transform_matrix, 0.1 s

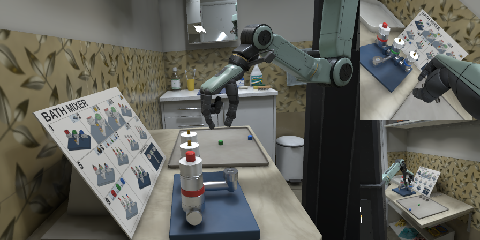R 488 -225 155, 1 0 -100, 75 -66 0, 15, tips 20 33 148, 21 80 150, 8 52 89, -13 48 80. Base. Camera 1104 140 337, -75 -62 -23, -63 78 -7
matrix: 0.660 0.751 0.006 0.488 0.751 -0.660 0.004 -0.225 0.007 0.001 -1.000 0.155; gripper: 0.015; thumb: 0.020 0.033 0.148; index: 0.021 0.080 0.150; middle: 0.008 0.052 0.089; ring: -0.013 0.048 0.080
base: 0.000 0.000 0.000

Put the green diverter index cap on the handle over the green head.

matrix: 0.662 0.750 0.000 0.440 0.750 -0.662 0.001 -0.247 0.001 -0.001 -1.000 0.139; thumb: 0.019 0.032 0.149; index: 0.020 0.081 0.151; middle: 0.008 0.053 0.090; ring: -0.013 0.048 0.079
